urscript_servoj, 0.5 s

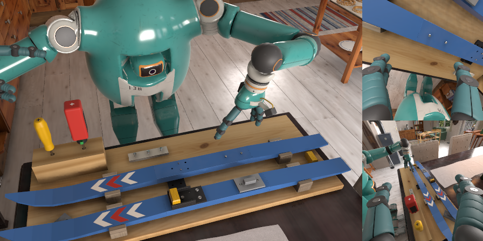R joints 42 73 38 106 129 -85 65, 430 -299 377, 32 89 -33, 94 -35 -3, 126, tips 0 -75 146, 12 74 147, -12 74 147. L joints 82 69 -36 113 -82 102 -9, 451 205 118, -9 -16 -98, 33 -93 12, 126, tips 0 75 145, 12 -74 147, -12 -74 147. Torso joints 380. Base. Camera 1081 -134 740, -73 20 -65, 26 96 -1
servoj([0.7406, 1.2763, 0.6664, 1.8519, 2.2516, -1.4900, 1.1396]) # right
rq_move(0) # right
set_thumb([0.000, -0.075, 0.146]) # right
set_index([0.012, 0.074, 0.147]) # right
set_middle([-0.012, 0.074, 0.147]) # right
servoj([1.4269, 1.2092, -0.6335, 1.9715, -1.4316, 1.7826, -0.1518]) # left
rq_move(0) # left
set_thumb([0.000, 0.075, 0.145]) # left
set_index([0.012, -0.074, 0.147]) # left
set_middle([-0.012, -0.074, 0.147]) # left
set_torso([0.380])
set_base([0.000, 0.000, 0.0000])

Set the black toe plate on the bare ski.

servoj([1.7587, 1.0186, -0.9396, 1.9727, -1.4784, 1.8296, -0.0255]) # left
